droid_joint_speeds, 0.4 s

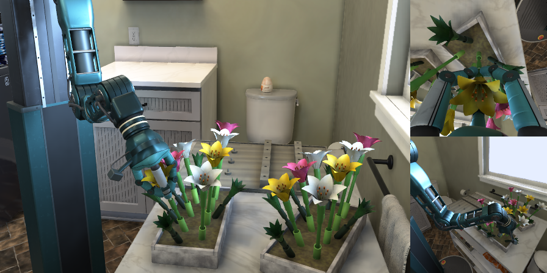R joints 17 12 102 13 -76 -164, 502 -48 155, 7 37 -93, -91 40 9, 7, tips 0 -10 152, 10 6 151, -12 7 152. Torso joints 793. Base. Camera 1206 -621 585, -67 67 -32, 71 71 0

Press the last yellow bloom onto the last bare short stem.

[-0.03, -0.02, -0.06, -0.02, 0.09, 0.01, 0.81, 0.000, 0.000, 0.002, 0.000, 0.000, 0.002, 0.000, 0.000, 0.000, 0.000, 0.000, 0.000, 0.000]
